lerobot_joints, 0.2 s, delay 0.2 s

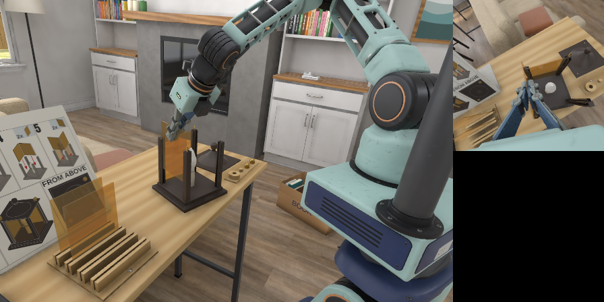R joints 17 52 79 126 79 -63 104, 454 297 1006, 55 13 -83, 23 -97 -1, 2. Torso joints 404. Base. Camera -228 571 1277, 77 -51 -39, -52 -85 8
{"j1.pos": 17.3, "j2.pos": 51.6, "j3.pos": 78.6, "j4.pos": 126.5, "j5.pos": 78.9, "j6.pos": -62.6, "j7.pos": 103.7, "grip.pos": 1, "t1.pos": 403.7, "forward.pos": 0.0, "left.pos": 0.0, "turn_left.pos": 0.0}

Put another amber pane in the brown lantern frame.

{"j1.pos": 13.9, "j2.pos": 55.6, "j3.pos": 72.6, "j4.pos": 127.2, "j5.pos": 71.8, "j6.pos": -62.4, "j7.pos": 109.0, "grip.pos": 0, "t1.pos": 403.8, "forward.pos": -0.2, "left.pos": 0.2, "turn_left.pos": 0.0}
